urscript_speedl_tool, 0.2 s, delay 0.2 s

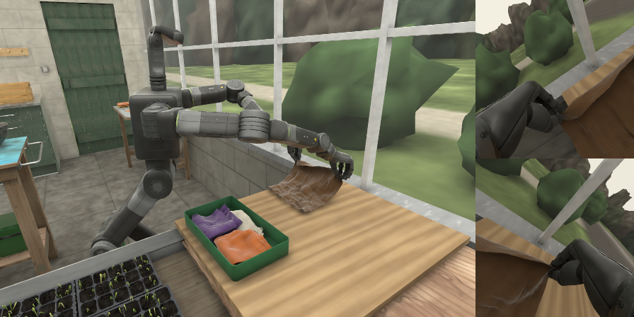R 406 504 1070, 19 98 9, 89 -21 41, 0, tips 14 39 125, 21 50 126, 3 49 126, -12 47 122, -28 49 109. L 271 503 1283, 25 97 -4, -88 21 -42, 0, tips 15 -34 124, 22 -48 125, 4 -46 125, -12 -47 122, -28 -49 109. Base. Camera 1379, -1 36 93, 100 4 0

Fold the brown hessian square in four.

speedl(in_tool([-0.001, -0.015, 0.000, 0.00, 0.00, 0.00]), a=5) # right
rq_move(255) # right
set_thumb([0.000, 0.000, 0.000]) # right
set_index([0.000, 0.000, 0.000]) # right
set_middle([0.000, 0.000, 0.000]) # right
set_ring([0.000, 0.000, 0.000]) # right
set_little([0.000, 0.000, 0.000]) # right
speedl(in_tool([0.000, 0.017, 0.003, 0.06, -0.01, 0.01]), a=5) # left
rq_move(255) # left
set_thumb([0.000, 0.000, 0.000]) # left
set_index([0.000, 0.000, 0.000]) # left
set_middle([0.000, 0.000, 0.000]) # left
set_ring([0.000, 0.000, 0.000]) # left
set_little([0.000, 0.000, 0.000]) # left
set_base([0.000, 0.000, 0.00])
